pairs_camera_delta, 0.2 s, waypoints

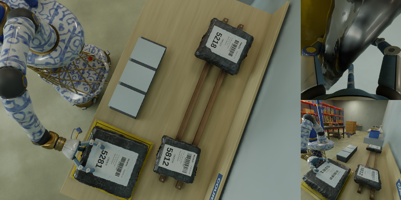R -242 255 1012, 88 40 24, 27 -2 -96, 109, tips 0 -68 149, 51 30 147, -51 30 147. Base. Camera 1962, 1 -12 -99

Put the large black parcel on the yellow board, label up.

position x=-8 y=-3 z=+4 rotation rx=+2.9 ry=-6.2 rz=+0.7 grip=+13 thumb thumb_x=+0 thumb_y=-18 thumb_z=-7 index index_x=+0 index_y=+0 index_z=+0 middle middle_x=+0 middle_y=+0 middle_z=+0 | base forward=+0 left=+0 turn_left=+0.0
